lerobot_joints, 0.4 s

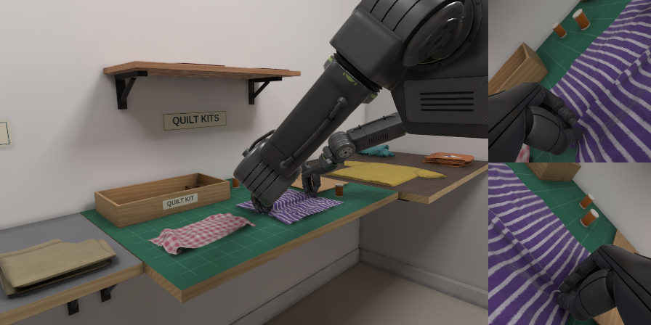R joints 51 51 -81 94 29 -44 59, 545 -232 13, 1 0 -100, 99 12 2, 0, tips 13 32 103, 16 44 105, 4 39 105, -11 38 102, -23 39 91. L joints 41 12 -67 82 10 -69 58, 543 -17 14, 1 0 -100, -99 12 -1, 0, tips 15 -35 103, 18 -47 104, 4 -38 105, -11 -38 102, -23 -40 92. Torso joints 774. Base. Camera -119 656 336, 73 -65 -19, -67 -75 -2
{"right_j1.pos": 50.8, "right_j2.pos": 51.1, "right_j3.pos": -81.5, "right_j4.pos": 94.3, "right_j5.pos": 29.1, "right_j6.pos": -44.3, "right_j7.pos": 58.7, "right_grip.pos": 0, "right_thumb_x.pos": 13.4, "right_thumb_y.pos": 31.6, "right_thumb_z.pos": 102.8, "right_index_x.pos": 15.9, "right_index_y.pos": 43.9, "right_index_z.pos": 105.1, "right_middle_x.pos": 4.0, "right_middle_y.pos": 38.6, "right_middle_z.pos": 105.1, "right_ring_x.pos": -10.9, "right_ring_y.pos": 38.1, "right_ring_z.pos": 102.0, "right_little_x.pos": -23.4, "right_little_y.pos": 39.4, "right_little_z.pos": 91.3, "left_j1.pos": 40.8, "left_j2.pos": 11.9, "left_j3.pos": -66.6, "left_j4.pos": 81.7, "left_j5.pos": 9.9, "left_j6.pos": -68.6, "left_j7.pos": 58.2, "left_grip.pos": 0, "left_thumb_x.pos": 15.1, "left_thumb_y.pos": -34.9, "left_thumb_z.pos": 102.8, "left_index_x.pos": 17.7, "left_index_y.pos": -46.7, "left_index_z.pos": 104.2, "left_middle_x.pos": 4.2, "left_middle_y.pos": -37.7, "left_middle_z.pos": 105.4, "left_ring_x.pos": -10.8, "left_ring_y.pos": -38.3, "left_ring_z.pos": 102.3, "left_little_x.pos": -23.3, "left_little_y.pos": -39.9, "left_little_z.pos": 91.5, "t1.pos": 773.9, "forward.pos": 0.0, "left.pos": 0.0, "turn_left.pos": 0.0}

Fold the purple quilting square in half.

{"right_j1.pos": 51.6, "right_j2.pos": 52.9, "right_j3.pos": -80.6, "right_j4.pos": 96.8, "right_j5.pos": 29.5, "right_j6.pos": -45.1, "right_j7.pos": 58.5, "right_grip.pos": 0, "right_thumb_x.pos": 14.3, "right_thumb_y.pos": 43.3, "right_thumb_z.pos": 99.0, "right_index_x.pos": 16.9, "right_index_y.pos": 33.7, "right_index_z.pos": 102.1, "right_middle_x.pos": 4.1, "right_middle_y.pos": 33.1, "right_middle_z.pos": 102.6, "right_ring_x.pos": -10.9, "right_ring_y.pos": 38.0, "right_ring_z.pos": 102.0, "right_little_x.pos": -23.3, "right_little_y.pos": 40.0, "right_little_z.pos": 91.7, "left_j1.pos": 41.3, "left_j2.pos": 13.1, "left_j3.pos": -65.9, "left_j4.pos": 85.1, "left_j5.pos": 9.5, "left_j6.pos": -70.2, "left_j7.pos": 58.2, "left_grip.pos": 0, "left_thumb_x.pos": 14.0, "left_thumb_y.pos": -45.4, "left_thumb_z.pos": 98.3, "left_index_x.pos": 17.1, "left_index_y.pos": -40.8, "left_index_z.pos": 102.3, "left_middle_x.pos": 4.1, "left_middle_y.pos": -33.1, "left_middle_z.pos": 102.4, "left_ring_x.pos": -10.8, "left_ring_y.pos": -38.3, "left_ring_z.pos": 102.3, "left_little_x.pos": -23.2, "left_little_y.pos": -40.0, "left_little_z.pos": 91.5, "t1.pos": 773.9, "forward.pos": 0.0, "left.pos": 0.1, "turn_left.pos": 0.0}
